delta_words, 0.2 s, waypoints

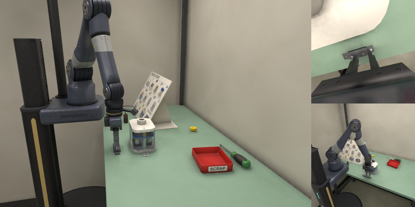R -170 411 871, 0 100 0, 23 -1 -97, 31. Base. Camera 1276, 0 27 96, 100 0 0

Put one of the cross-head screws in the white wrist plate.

R down 17 tipaway 0 B500500500
